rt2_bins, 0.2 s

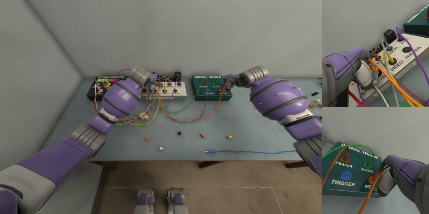R 603 -370 863, 8 4 -100, 94 -33 6, 0, tips 17 36 106, 18 58 109, 7 45 63, -10 43 56. L 602 42 862, 8 -4 -100, -98 17 -8, 1, tips 17 -36 106, 18 -57 108, 7 -46 63, -10 -43 56. Base. Head 0 55. Camera 149 0 1324, 57 0 -82, 0 -100 0

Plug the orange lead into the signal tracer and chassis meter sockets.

0 128 128 126 128 128 128 254 128 128 128 128 128 128 128 128 128 128 128 128 127 128 125 128 128 128 255 128 128 128 128 128 128 128 128 128 128 128 128 128 128 128 128 128
